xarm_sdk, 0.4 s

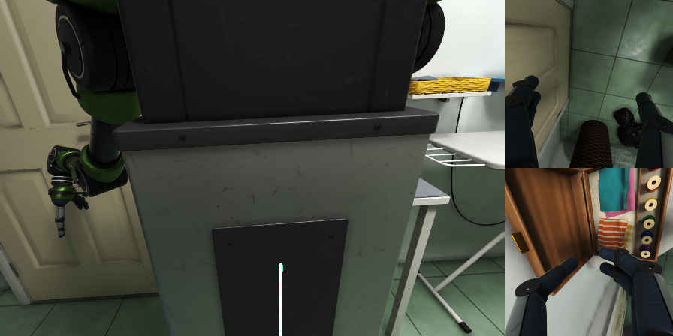R 608 -138 1052, 47 1 -88, -88 8 -47, 29, tips 0 -24 146, 12 22 147, -12 22 147. L 448 677 703, 11 10 -99, -99 -3 -12, 126, tips 0 75 145, 12 -74 147, -12 -74 147. Base. Camera -350 34 1200, 92 -5 -39, -7 -100 -4
right.set_servo_cartesian([607.8, -137.7, 1051.9, -152.2, 2.4, -93.6])
right.set_gripper_position(193)
right.move_thumb(0.0, -23.6, 145.5)
right.move_index(11.5, 22.2, 146.7)
right.move_middle(-11.5, 22.1, 146.6)
left.set_servo_cartesian([447.5, 676.9, 702.6, -173.2, 5.7, -87.4])
left.set_gripper_position(850)
left.move_thumb(0.0, 75.2, 145.4)
left.move_index(11.5, -74.1, 146.5)
left.move_middle(-11.5, -74.1, 146.5)
base.move(0.0, 0.0, 0.0)

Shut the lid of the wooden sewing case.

right.set_servo_cartesian([649.5, -159.2, 1083.7, -145.8, 3.1, -93.7])
right.move_index(11.5, 22.1, 146.7)
right.move_middle(-11.5, 22.2, 146.6)
left.set_servo_cartesian([447.5, 676.8, 702.7, -173.2, 5.7, -87.4])
base.move(0.1, 0.2, 0.0)
